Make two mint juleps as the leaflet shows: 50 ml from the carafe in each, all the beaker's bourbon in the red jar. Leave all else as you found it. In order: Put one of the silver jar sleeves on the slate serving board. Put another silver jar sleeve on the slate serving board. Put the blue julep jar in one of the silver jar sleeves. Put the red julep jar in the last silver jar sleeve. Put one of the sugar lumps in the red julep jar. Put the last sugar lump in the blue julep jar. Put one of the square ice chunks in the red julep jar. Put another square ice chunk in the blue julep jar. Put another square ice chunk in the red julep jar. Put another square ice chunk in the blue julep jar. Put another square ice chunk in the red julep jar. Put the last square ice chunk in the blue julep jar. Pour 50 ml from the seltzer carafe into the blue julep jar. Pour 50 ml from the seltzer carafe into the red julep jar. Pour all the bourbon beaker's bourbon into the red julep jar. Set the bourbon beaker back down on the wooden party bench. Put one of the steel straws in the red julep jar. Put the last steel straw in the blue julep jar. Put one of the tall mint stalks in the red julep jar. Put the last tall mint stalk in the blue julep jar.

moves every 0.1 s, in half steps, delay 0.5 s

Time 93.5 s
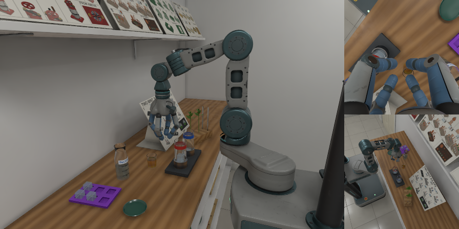C518 R485590460500600501406499535031t500475658i525500657m500525658r475500657e551502443

R413532439502496504500
R415538443500496504500
R414542445499496503500
R412546452500494504500
R412550461
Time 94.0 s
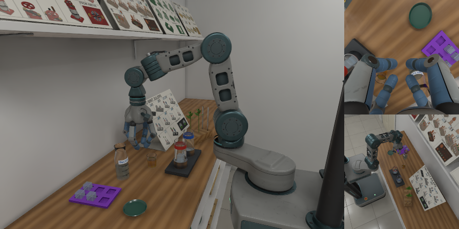C518 R462593443499600501405498532031t500475658i525500657m500525658r475500657e531505438

R411550468500496504500
R410548473500496504500
R424540480500496504500
R442528486
R467514494
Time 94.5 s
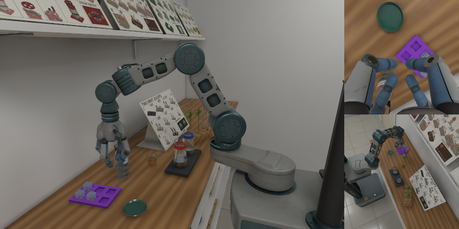C518 R439605430497600501404497528031t500475658i525500657m500525658r475500657e508514431

hold
hold
hold
R500500500
R498512501
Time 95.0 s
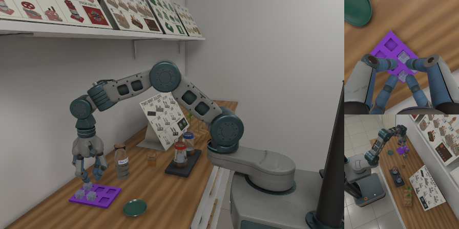C518 R422614424496600500403496526031t500475658i525500657m500525658r475500657e493525426

R496534502500498500500
R494558501
R494574501
R494572502
R496560502
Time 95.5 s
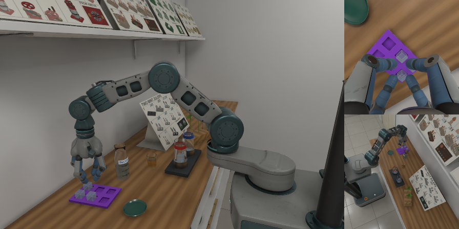C518 R421614425495600500403495526031t500475658i525500657m500525658r475500657e493525426

R500540500
R502518499
hold
hold
hold
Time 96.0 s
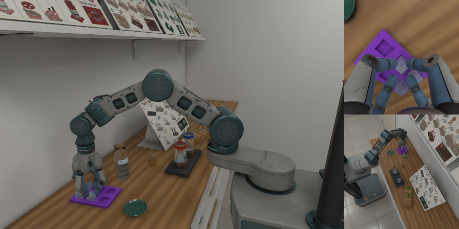C518 R420631425495600500403496525031t500475658i525500657m500525658r475500657e487533426

R500500500t500505500i495500500m500495500r505500500
hold
Rt500505500m500495500r505500500
Rt500501499i499500499m500498499r501500499
Rt500504498i494500497m500494497r506500497
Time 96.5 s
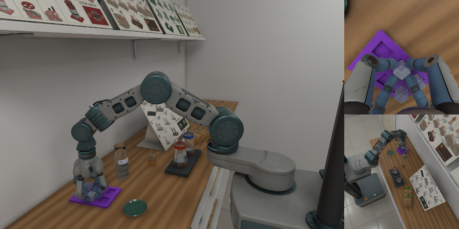C518 R420633425495600500403495525030t500475658i525500657m500525658r475500657e487533426

Rt500507497i490500495m500489495r511500495
Rt500509496i488500494m500487494r513500494
hold
hold
Ri489500495
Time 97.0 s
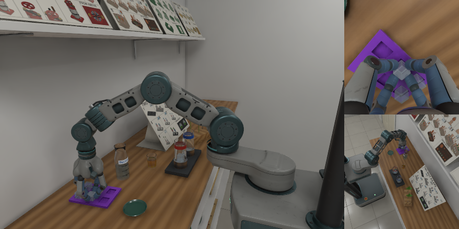C518 R420634425495600500403495525024t500479658i522500657m500522658r478500658e487533426

hold
hold
R500476500
R503454501
R518446501
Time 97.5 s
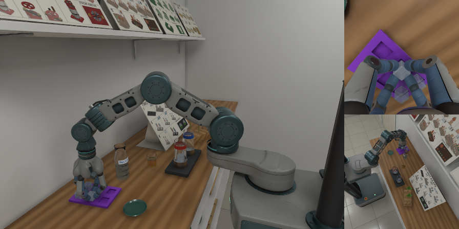C518 R420634425495600500403495525022t500480657i521500657m500521657r480500657e486533426

R539454505
R565452509502502499500
R585448516501504497500
R596448522
R598450530498502496500
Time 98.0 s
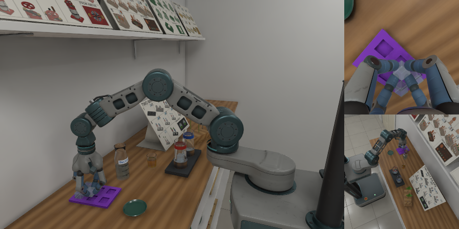C518 R422626425495600500403495525022t500480657i521500657m500521657r480500657e490529426

R594452538498502496500e589456536
R591452546
R585454557498504496500
R581456563
R576460572500502496500
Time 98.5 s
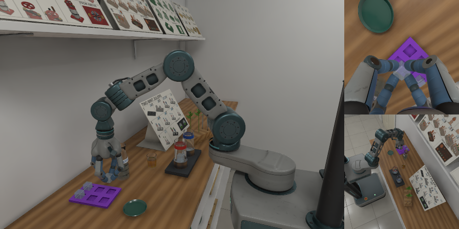C518 R443613430495600501404495527022t500480657i521500657m500521657r480500657e509513431

R574460577501502497500
R569462581501504497500
R568464584
R567468587498502496500
R565472587498502496500
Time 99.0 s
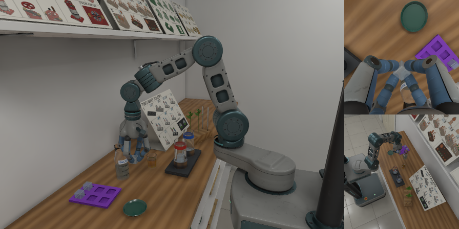C518 R465602444496600500404496529022t500480657i521500657m500521657r480500657e532505440

R565474587501504497500
R566476585501504497500
R571480585
R572484587499502498500
R571486585
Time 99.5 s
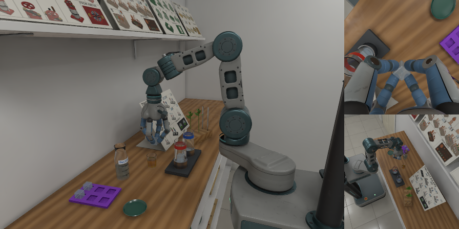C518 R483593466498600500405498531022t500480657i521500657m500521657r480500657e549503446

R572492582501504497500e532502525
R572504582
R570514577
R553528558499502498500
R533542536
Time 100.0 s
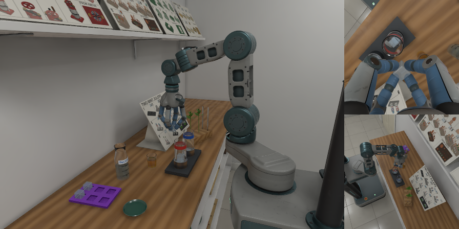C518 R502588488498600500406499533022t500480657i521500657m500521657r480500657e560502450

R516550517502502499500
R506550504
R500532500
hold
hold
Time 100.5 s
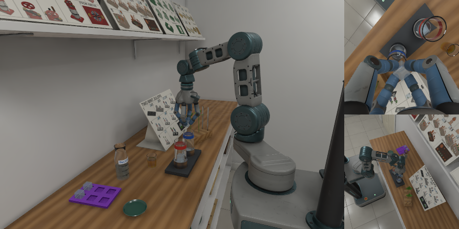C518 R517593505500600499406500535022t500480657i521500657m500521657r480500657e564503457

hold
hold
Rt500505498i492500497m500490496r509500496
Rt500502499i497500499m500497499r503500499
Rt500499500i501500500m500501500r499500500
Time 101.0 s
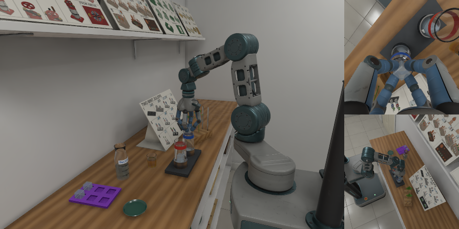C518 R518600506500600500407500536022t500480657i521500657m500521657r480500657e563504459

Rt500497500i503500500m500503500r497500500
hold
hold
Rt500499500m500502500r498500500
Rt500499500
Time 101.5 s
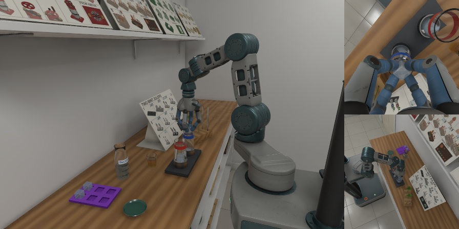C518 R518600506500600500407500536024t500479657i522500657m500522658r479500657e563504459

Rt500499500i501500500m500501500
Rt500499500
hold
hold
R499484498
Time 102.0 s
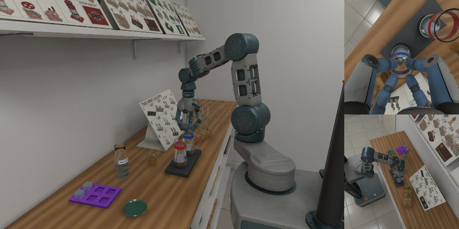C518 R518600506500600500407500536029t500476657i524500657m500525658r476500657e563504459

R493468494
R472466481
R447476468
R423484452498498501500
R410486442
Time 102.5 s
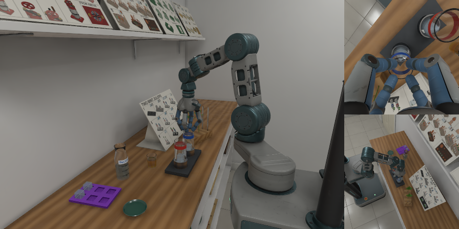C518 R518599506500600500407500536031t500475657i525500657m500525658r475500657e563504459

R406486438
R404488438499498503500
R404490438
R404490438499498503500
R403490439499498503500
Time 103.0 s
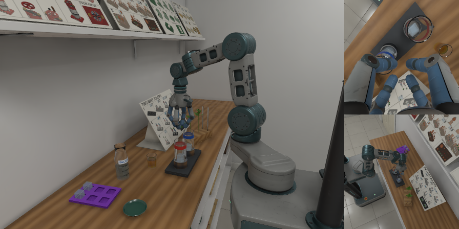C518 R503592497500600500406500535031t500475657i525500657m500525658r475500657e557503455

R403492441497496503500
R403492441498496505500
R403492441
R403492441500498504500
R401494442497496503500
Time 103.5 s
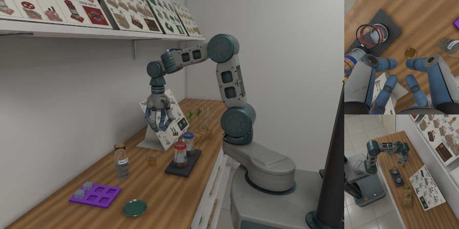C518 R478589481498600499406499534031t500475657i525500657m500525658r475500657e542505452

R401496446497496503500
R399502447498496505500
R402516448498496505500
R407532450498496505500
R417554453498496505500
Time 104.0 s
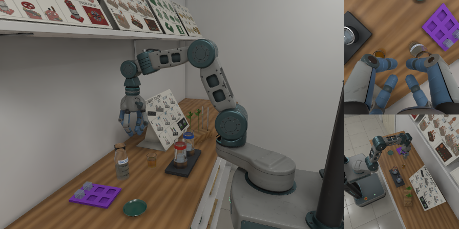C518 R452587465496600497405497531031t500475657i525500657m500525658r475500657e523510448

R428572452
R438584457498498505500
R445586458499496507500e456548488
R457572466
R470552476500498504500
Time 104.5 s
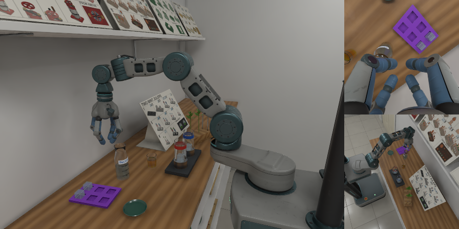C518 R427594452493600495404495528031t500475657i525500657m500525658r475500657e501521443

R484528487
R494510496499500503500
hold
hold
hold
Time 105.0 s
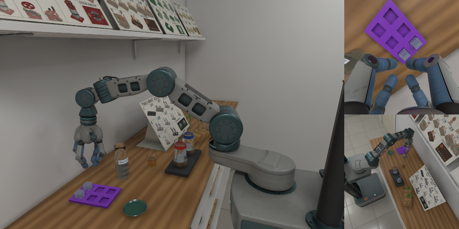C518 R414613442491599494404493526031t500475657i525500657m500525658r475500657e490532439

R497524499
R493552499
R490572498
R490574498
R495564498
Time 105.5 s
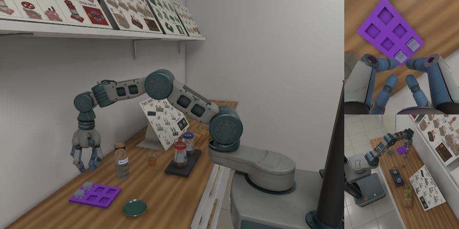C518 R413614442490599493404492526031t500475657i525500657m500525658r475500657e489533439

R497550499
R500526500
hold
hold
R500500500
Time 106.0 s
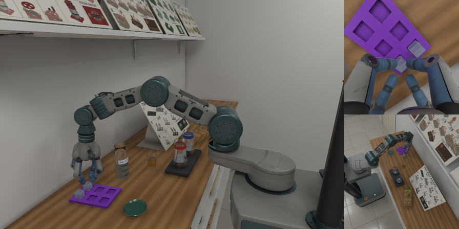C518 R411630441490599493404492525031t500475657i525500657m500525658r475500657e485540439

hold
Rt500505500i496500500m500495500r505500500
hold
Rm500495500
Rt500499500m500499500r501500500
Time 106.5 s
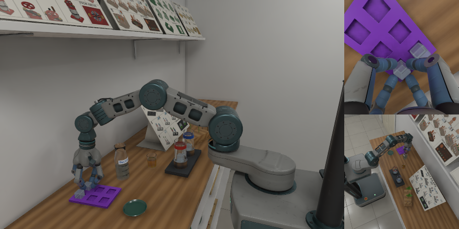C518 R411634441490599493404492526031t500475657i525500657m500525658r475500657e484542439

Rt500503498i496500498m500495497r505500498
Rt500507497i491500496m500490495r509500496
Rt500509496i488500495m500487494r513500494
Ri489500495r512500494
hold
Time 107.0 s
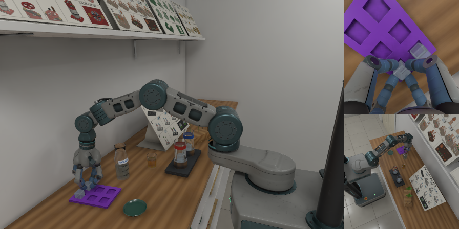C518 R411634441490599493404492526025t500478658i522500658m500522658r478500658e484542439

hold
R500472500m500489495
R502442499
R508414499
R519402498501502497500
